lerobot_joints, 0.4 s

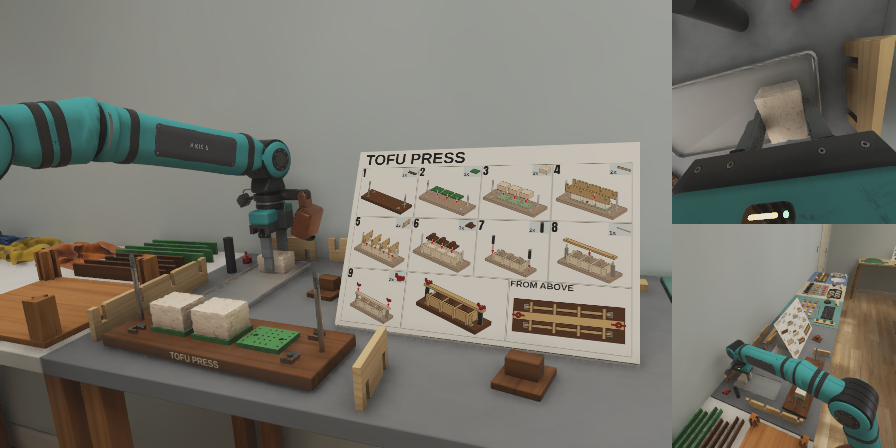R joints -1 19 84 0 77 76, 848 17 877, 0 0 -100, 97 26 0, 48. Base. Camera 126 -773 1185, 75 63 -22, 63 -77 -7
{"j1.pos": -1.3, "j2.pos": 19.3, "j3.pos": 83.9, "j4.pos": -0.1, "j5.pos": 76.6, "j6.pos": 76.2, "grip.pos": 44, "forward.pos": 0.0, "left.pos": 0.0, "turn_left.pos": 0.0}

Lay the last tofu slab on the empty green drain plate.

{"j1.pos": -1.3, "j2.pos": 19.5, "j3.pos": 83.7, "j4.pos": -0.1, "j5.pos": 76.7, "j6.pos": 76.2, "grip.pos": 41, "forward.pos": 0.0, "left.pos": -0.1, "turn_left.pos": 0.0}
